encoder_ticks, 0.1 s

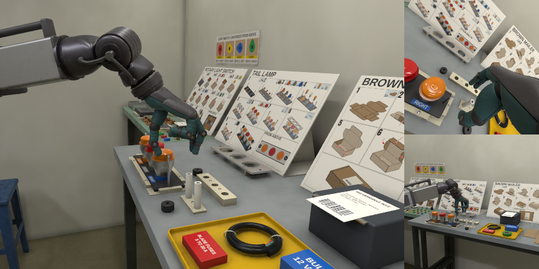R joints 15 101 126 18 -68 -30, 731 -110 104, 1 0 -100, 97 23 1, 63, tips 15 8 122, 24 86 123, 7 86 123, -8 31 77, -18 32 68. Torso joints 510. Base. Camera 727 -732 282, 9 97 -23, 100 -9 3
2214,3195,126,2251,1276,1710,63,15,8,122,24,86,123,7,86,123,-8,31,77,-18,32,68,510,0,0,2048

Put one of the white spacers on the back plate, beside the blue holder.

2238,3180,145,2205,1313,1787,63,15,9,122,23,86,123,7,87,123,-8,31,77,-18,33,70,510,0,0,2048
